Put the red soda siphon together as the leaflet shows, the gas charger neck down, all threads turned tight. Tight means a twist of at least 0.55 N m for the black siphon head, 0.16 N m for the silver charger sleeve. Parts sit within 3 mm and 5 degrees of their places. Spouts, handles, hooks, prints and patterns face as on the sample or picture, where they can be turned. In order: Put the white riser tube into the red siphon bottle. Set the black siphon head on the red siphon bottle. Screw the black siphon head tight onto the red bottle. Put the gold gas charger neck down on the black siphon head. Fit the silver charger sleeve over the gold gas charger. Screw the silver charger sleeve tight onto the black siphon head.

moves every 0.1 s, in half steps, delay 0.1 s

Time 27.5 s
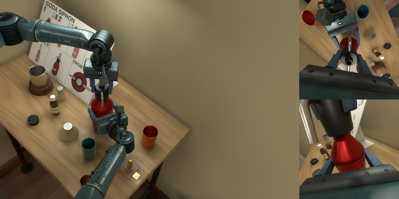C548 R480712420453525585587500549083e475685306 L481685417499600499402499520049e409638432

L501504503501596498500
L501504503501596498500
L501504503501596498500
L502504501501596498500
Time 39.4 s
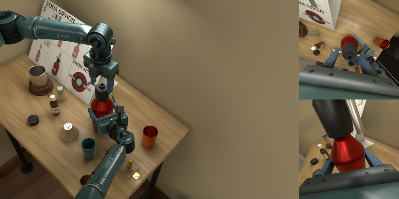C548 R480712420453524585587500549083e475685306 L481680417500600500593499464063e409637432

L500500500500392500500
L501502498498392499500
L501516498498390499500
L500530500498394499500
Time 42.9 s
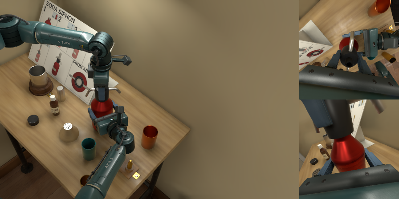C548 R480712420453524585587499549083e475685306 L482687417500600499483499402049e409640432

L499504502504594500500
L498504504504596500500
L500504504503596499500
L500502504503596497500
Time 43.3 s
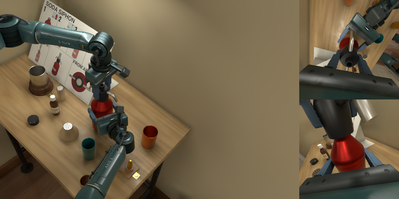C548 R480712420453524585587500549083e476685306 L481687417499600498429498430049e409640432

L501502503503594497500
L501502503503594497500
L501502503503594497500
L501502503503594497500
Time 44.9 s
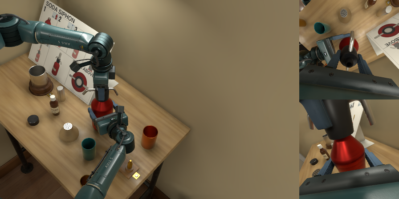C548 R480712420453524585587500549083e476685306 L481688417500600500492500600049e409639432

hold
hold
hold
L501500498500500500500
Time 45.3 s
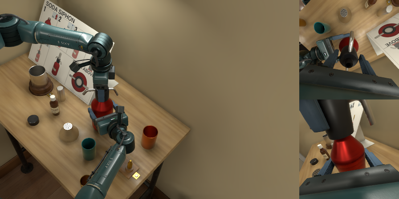C548 R480712420453524585587500549083e476685306 L481688417501600500492500600063e408639432

hold
hold
hold
L500482500500476500500
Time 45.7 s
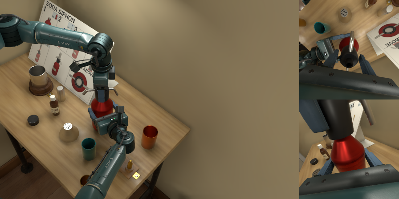C548 R480712420453524585587500549083e476685306 L481688417500600500492500600063e408639432

L500466500500448500500
L501460498498420499500
L501468498498400499500
L502478501498392499500
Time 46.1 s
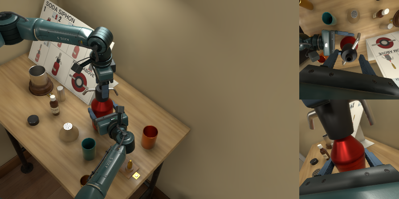C548 R480712420453524585587500549083e475685306 L482680417501600500434500575063e409637432

L502492501498390499500
L500500500498390499500
L499502497500392500500
L498500499500392500500
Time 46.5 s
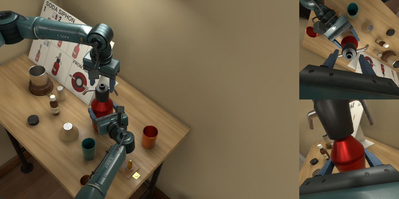C548 R480712420453524585587500549083e475685306 L482680417500600500401500514063e409637432

L500500500498390499500
L500500500498388499500e503494499
L500500500498390499500
L500498500498390499500
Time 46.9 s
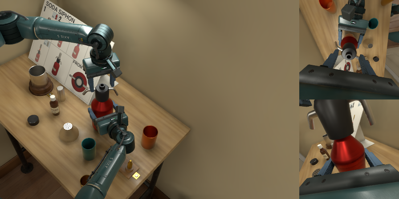C548 R480712420453524585587500549083e475685306 L482680417500600500421500438063e409636431

L500500500498390499500
L500500500498390499500
L500502500500390500500
L500500500500390500500
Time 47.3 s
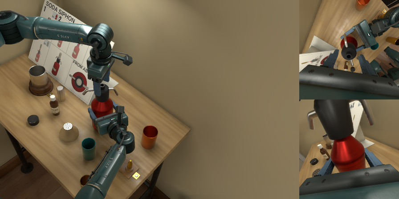C548 R480712420453524585587500549083e476685306 L482680417500600500500500400063e409636432

L500500500498392499500
L500500500498390499500
L500500500498388499500
L500500500500388500500
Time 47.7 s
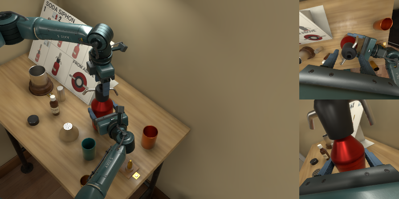C548 R480712420453524585587500549083e475685306 L482680417500600500572499431063e409637432

L500500500500392500500e503494499
L500500500498390499500
L500498500498390499500
L500500500498390499500
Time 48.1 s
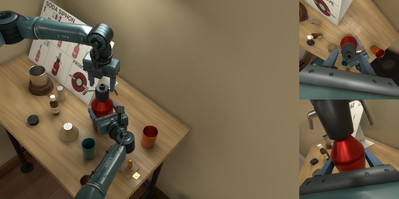C548 R480712420453524585587500549083e475685306 L482680417500600500600500494063e409637432

L500500500500390500500
L500500500500390500500
L500502500498396499500
L500516500498426499500
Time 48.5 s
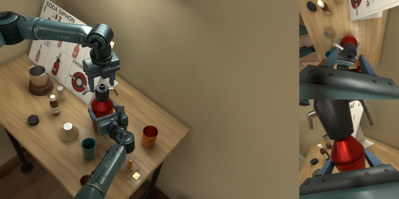C548 R480712420453524585587500549083e475685306 L482680417501600500569500573063e409637431

L500530500500462500500
L500536500499482502500
L500532500500490500500
L500518500500494500500
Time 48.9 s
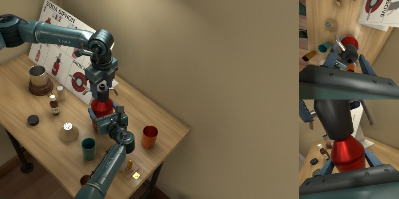C548 R480712420453524585587500549083e475685306 L482687417500600500559500581063e409640432

hold
L500500500
hold
L500500500500502500475
hold
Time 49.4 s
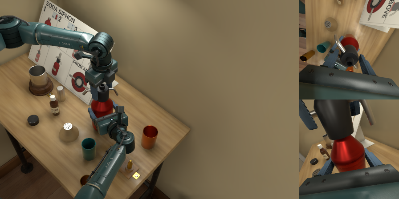C548 R480712420453524585587500549083e475685306 L482687417500600500558500581056e409641432

hold
hold
hold
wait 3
L501500498500520500500
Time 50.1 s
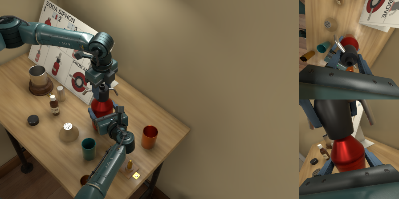C548 R480712420453524585587500549083e475685306 L482687417500600500558500581049e409641432

L501502498500558500500
L500504500500586500500
L500506500500594500500
L500504500500596500500
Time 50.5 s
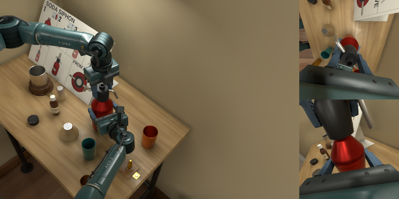C548 R480712420453524585587500549083e475685306 L482687417500600500588500548049e409641432

L500504500500596500500
L500504500502596501500
L500504500503596499500
L500504500503596499500
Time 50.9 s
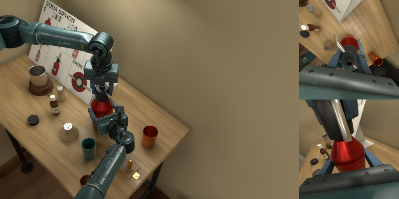C548 R480712420453524585587500549083e475685306 L482687417500600499598500480049e409640432

L500504500503598499500
L500504500503596499500
L500504500503596499500
L500504500503596499500
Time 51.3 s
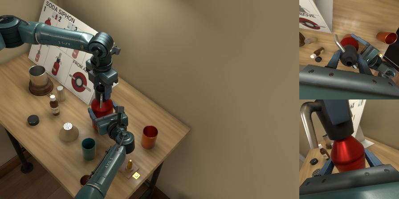C548 R480712420453524585587500549083e475685306 L482688417500600499554500416049e409640432

L500504500503596499500
L500504500503596499500
L502504501503596499500
L502504501503596499500
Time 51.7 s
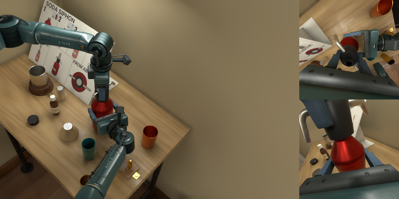C548 R480712419453524585587500549083e475685306 L482688417500600499496499400049e409640432

L502504501501598498500
L500504500501596498500
L500504500501596498500
L501504498501588498500
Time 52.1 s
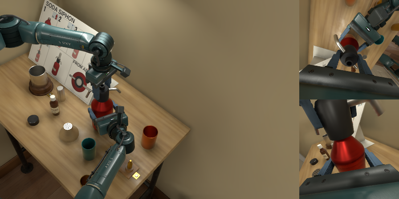C548 R480712420453524585587500549083e475685306 L482688417499600499432499427049e409640432

L500504500501576498500
L500502500501564498500
L500502500501554498500
L503504499501544498500
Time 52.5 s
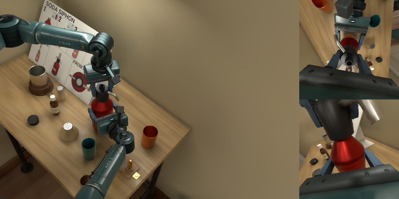C548 R480712420453524585588500548083e475685306 L481688417499600499405499470049e409640432

L503504499501538498500
L501504498501530498500
L500504500502524496500
L500504500502518496500
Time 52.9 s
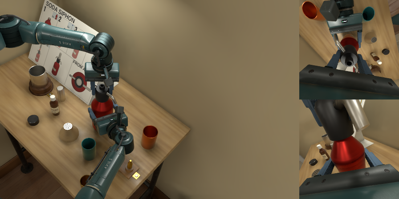C548 R480712420455524586588500547083e475686305 L482688417499600499400499491049e409640431

hold
hold
R500502500500500500500 L500500500500500500500
hold
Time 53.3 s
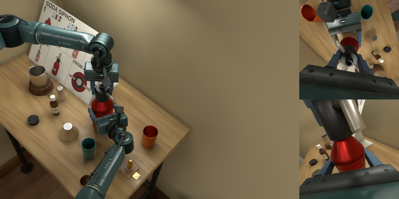C548 R480712420455524586588500547083e475686305 L482688417499600500400499494049e409640431

hold
hold
R500500500
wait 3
R500500500500500500527 L500500500500500500514
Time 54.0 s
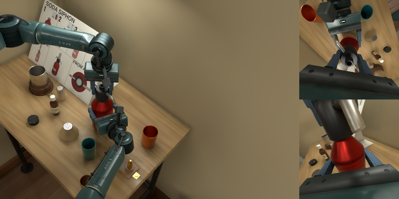C548 R480712420455524586588500547083e475686305 L482688417499600500400499494049e409640431

hold
hold
hold
hold
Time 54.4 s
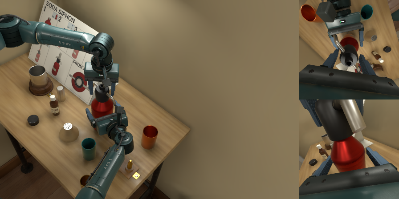C548 R480712420455524586588500547110e475686305 L482688417499600500400499494063e409639431

hold
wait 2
R506496487500496500500 L500480500499506497500
R515492472500494500500 L498456499
R529486452 L498430499501496498500
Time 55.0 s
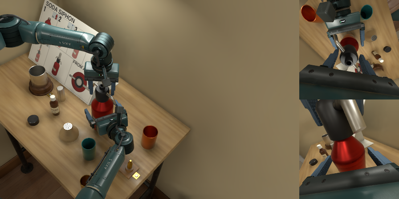C548 R481712418453524585588500548110e477686303 L482685417500600500400500497063e409638432

R536482437 L495420502500486500500
R542480424500502500500 L482432511500470500500
R542482418498506499500 L462460524500454500500
R545486413498510499500 L443490537500432500500
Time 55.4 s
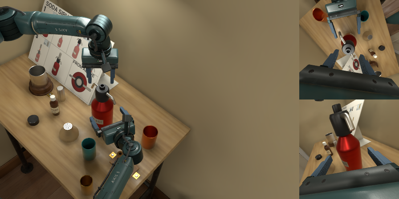C548 R489708404454525585588500548110e484690287 L479671418501600500402501481063e406632433

R544490415497512501500 L431512545498414499500
R544494415496514500500 L430528547498402499500
R542498414495516497500 L435536545498396499500
R542502409495520497500 L439542540497392501500
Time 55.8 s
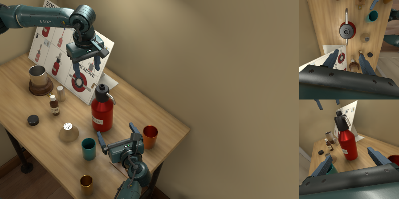C548 R498706386463527589592501539110e487691267 L465673428501600500433501426063e390635438

R542504409496520500500 L441544537497390501500
R540506413496518500500 L444544536498392499500e437512508
R540510413496518498500 L446548537498390499500e440506505
R538516418496516498500 L448550536498390499500
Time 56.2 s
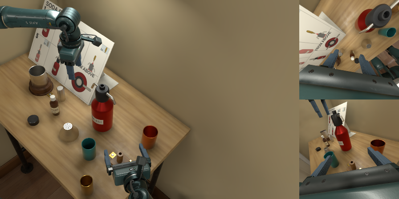C548 R507707366476531592597501525110e486690247 L452683436501600500507500400063e376638440

R535522430496514500500 L449554534498392499500
R532526451496510498500 L448566536497392501500
R521530474498506499500 L449574534497394501500
R510534502500506500500 L458582529500404500500
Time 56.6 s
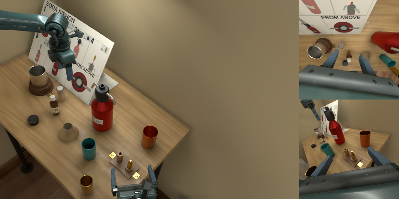C548 R514713353485534593599500515110e483690238 L440698444501600499582499442063e365642440

R504536524500506500500 L468584522500420500500
R499530530 L483572512500452500500
R499520526 L494552504500478500500
R500510515 L500526500
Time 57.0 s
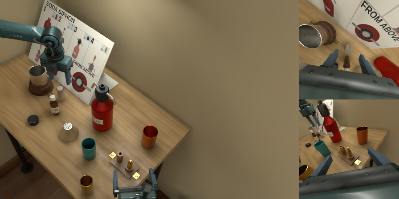C548 R514718357488534593599500513110e482693243 L436712447501600500597499478063e362645439

R499502506 L500508500
hold
hold
hold
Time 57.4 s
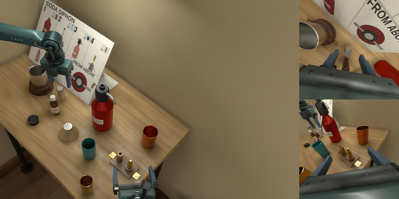C548 R514719359488534593599500513110e482693244 L435714447501600500598499479063e362646439

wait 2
R494516513498502499460
R491532529498504499460
R490538541499504502460
R493534543500502500460
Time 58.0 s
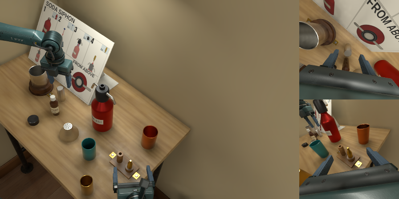C548 R513723362489535593599500511094e481695249 L436714447501600500598499479063e362646439

R495526535500500500460
R496518522500500500460
R499508511
hold
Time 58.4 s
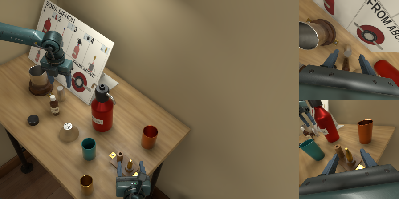C548 R512728369490534593599500511058e480697254 L436714447501600500598499479063e362646439

hold
hold
hold
hold
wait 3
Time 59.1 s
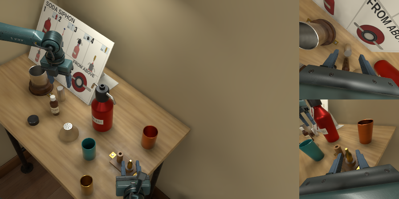C548 R512728369490534593599500511041e480697254 L436714447501600500598499479063e362646439

R499502502
R498504504
hold
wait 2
R499500502500500500468
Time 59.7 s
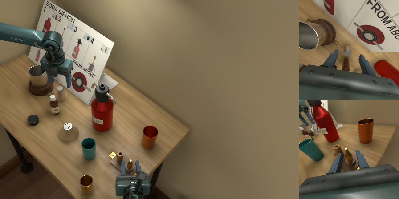C548 R512729370490534593599500511041e480697255 L436714447501600500598499479063e362646439

hold
R500500500
hold
hold
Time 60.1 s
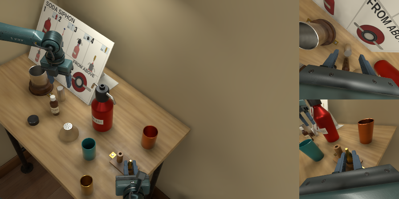C548 R512729370490535593599500511017e480697255 L436714447501600500598499479063e362646439

hold
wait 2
R498478499
R497450501500502504500
R495420506501506531500
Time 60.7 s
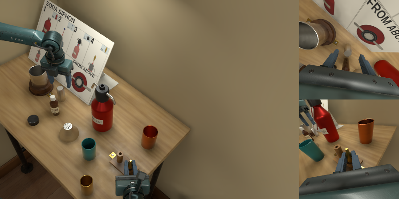C548 R512724370490534593599501510016e482695253 L436714447501600500598499479063e362646439

R489400515505510562500
R482398525507512585500
R475406535506512597500
R473418538503508603500
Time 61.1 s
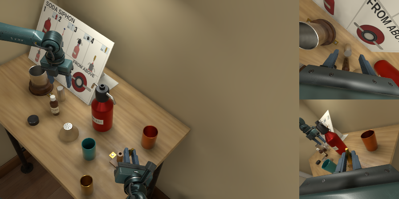C548 R509706374484525595589546503016e487691254 L436714447501600500598499479063e362646439

R475424539501504606500e505498537
R475432539497500607500
R473436538495494606500
R473440538491490604500
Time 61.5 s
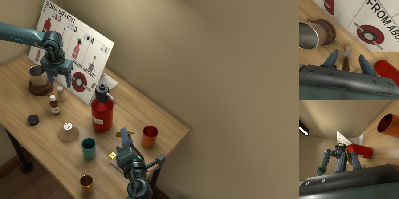C548 R504690382474508596531595500016e488690262 L436714447501600500598499479063e362645439

R473442540490486603500
R471444544488482602500
R470446546486480602500
R468448549483474598500
